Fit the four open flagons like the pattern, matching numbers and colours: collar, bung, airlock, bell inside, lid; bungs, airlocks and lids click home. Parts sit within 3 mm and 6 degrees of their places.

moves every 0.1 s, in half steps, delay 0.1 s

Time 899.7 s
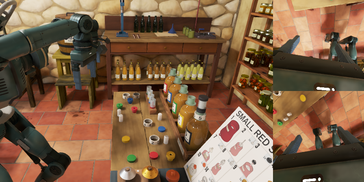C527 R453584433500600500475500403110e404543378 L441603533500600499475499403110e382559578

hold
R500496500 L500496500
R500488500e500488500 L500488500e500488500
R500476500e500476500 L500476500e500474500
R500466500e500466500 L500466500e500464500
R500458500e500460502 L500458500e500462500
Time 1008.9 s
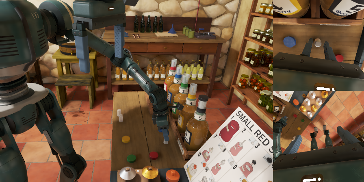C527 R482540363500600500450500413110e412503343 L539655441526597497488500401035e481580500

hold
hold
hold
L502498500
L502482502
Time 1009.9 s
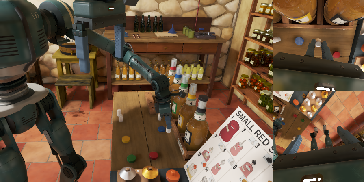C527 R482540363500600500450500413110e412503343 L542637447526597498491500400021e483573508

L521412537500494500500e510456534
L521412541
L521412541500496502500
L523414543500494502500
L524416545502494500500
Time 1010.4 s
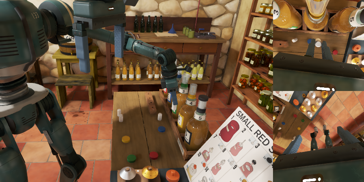C527 R482540363500600500450500413110e412503343 L548613458525597498496499400021e485562516

L524418545502494500500
L526420548500494500500
L529422554500494500500
L531426558500494500500
L532432563
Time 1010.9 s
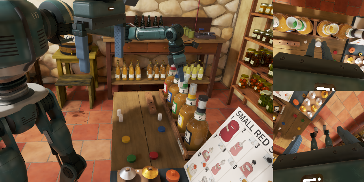C527 R482540363500600500450500413110e412503343 L555591472526597500501500400021e486553521

L537448571500496500500
L539466576500494500500
L531490558
L519508537502498500500e497492506
L510510517
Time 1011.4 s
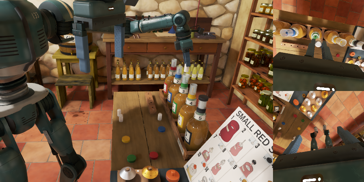C527 R482540363500600500450500413110e412503343 L564584489525597501504500400021e485549523

L503504506
L500502500500500498500
L500500500
hold
L500502500
L500508500
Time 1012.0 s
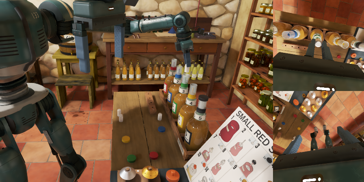C527 R482540363500600500450500413110e412503343 L564584489526597501504500400021e485549523

L498516500
L498522500
L500524500
L500528500
L500532500
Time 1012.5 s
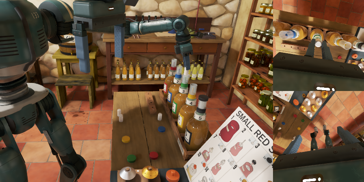C527 R482540363500600500450500413110e412503343 L564590489526597501504500400021e484551524

L500530500
L500524500
L500512500
hold
hold
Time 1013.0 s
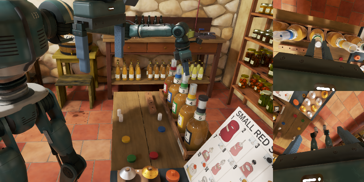C527 R482540363500600500450500413110e412503343 L564595489526597501504500400021e484553524

L500500500500500500512
hold
hold
hold
L492490499
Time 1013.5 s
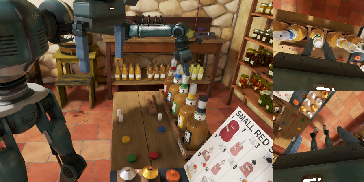C527 R482540363500600500450500413110e412503343 L564596489526597501504500400033e484553524

L478474499
L454482500500498500500
L426514496
L420550496500498502500
L432578497500496502500
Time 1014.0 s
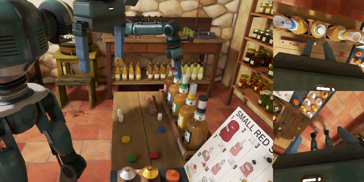C527 R482540363500600500450500413110e412503343 L550597489526597502506500400033e477552535

L446596497
L458602499498498500500
L466604500498498500500
L470606500500498500500e494518501
L478608499500496500500
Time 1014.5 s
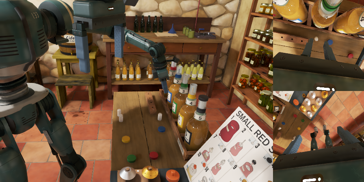C527 R482540363500600500450500413110e412503343 L538625488526597502509500400033e472556539

L484608500
L490596501
L500572502500498500500
L504544501
hold
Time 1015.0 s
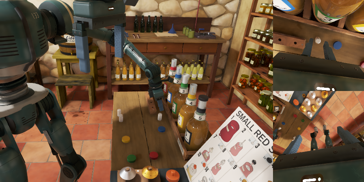C527 R482540363500600500450500413110e412503343 L537648489526597503511500401033e472565535

hold
hold
hold
L502500500
L502498500
hold
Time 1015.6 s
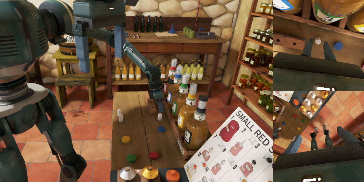C527 R482540363500600500450500413110e412503343 L537648489526597503511500401033e472565535

hold
hold
L500514500
L502528500
L500534498
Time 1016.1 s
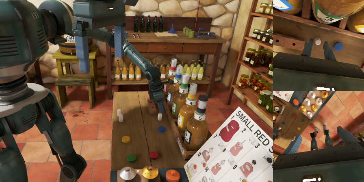C527 R482540363500600500450500413110e412503343 L537651489526597503511500401033e473566534

L498530498
L498520500
L500512500
hold
hold
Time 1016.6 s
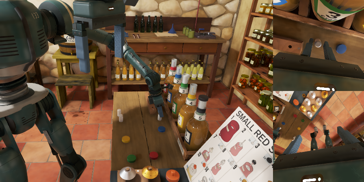C527 R482540363500600500450500413110e412503343 L537656488526597503511500401033e473569532

L500498500500500500486
hold
hold
hold
L500496500
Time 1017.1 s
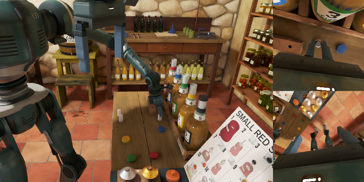C527 R482540363500600500450500413110e412503343 L537656488526597503511500401021e473569532

L502480502
L502458502
L505430505
L509410511500498500500
L514400516
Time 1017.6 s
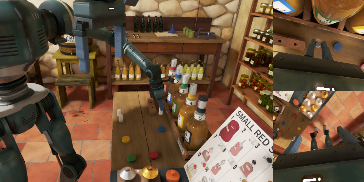C527 R482540363500600500450500413110e412503343 L538641490526597503512500401021e472562537

L518400520500498502500
L519400523500496502500
L521402525
L523402527500498500500e498464512
L526404530500498500500e501464508
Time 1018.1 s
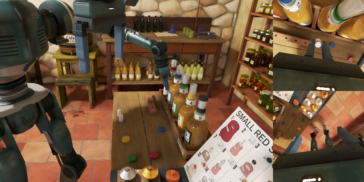C527 R482540363500600500450500413110e412503343 L543613496525597503514499401021e471551542

L530406534502498500500e504472502
L532408536502496500500e504482499
L535412541e507486495
L538418547500498500500e511490489
L547436558500498500500
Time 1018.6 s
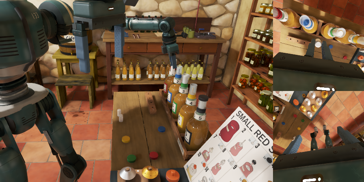C527 R482540363500600500450500413110e412503343 L552588507525597504516500401021e473546541

L552458563
L544488552502498500500
L530510534
L516512516
L505504505
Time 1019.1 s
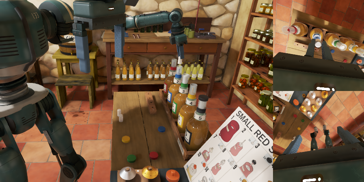C527 R482540363500600500450500413110e412503343 L562584519525597504517500401021e477546536

L500500502500498498500
hold
hold
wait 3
L498502500
hold
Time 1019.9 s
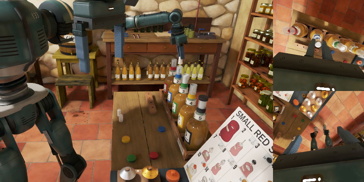C527 R482540363500600500450500413110e412503343 L562584519525597505518500402021e477546536

hold
hold
L500508500
L500518500
L500522502
L500524500
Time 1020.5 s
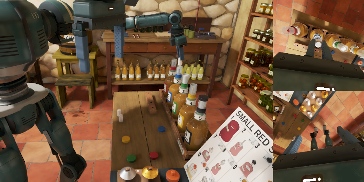C527 R482540363500600500450500413110e412503343 L562587519525597505518500402021e476547537

L500528500
L500532500
L500530500
L500522500
L500512500
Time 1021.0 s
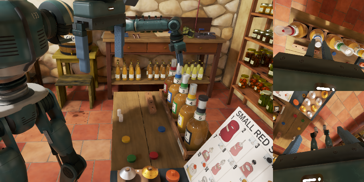C527 R482540363500600500450500413110e412503343 L562595519525597505518500402021e476549537

hold
hold
L500500500500502500512
hold
L500502500500500500500
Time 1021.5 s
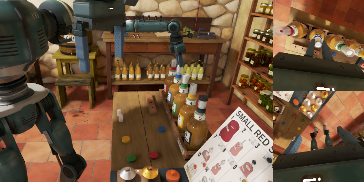C527 R482540363500600500450500413110e412503343 L562596519525597504517500402031e476549537

hold
L498498498
L487486494
L469476492
L440494484
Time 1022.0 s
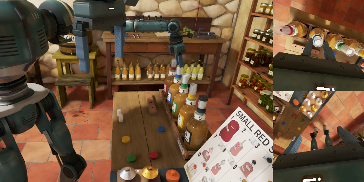C527 R482540363500600500450500413110e412503343 L560594518525597504517500402033e474548540

L416520475500498500500
L407538472
L409546472498498502500
L411554472
L413558473
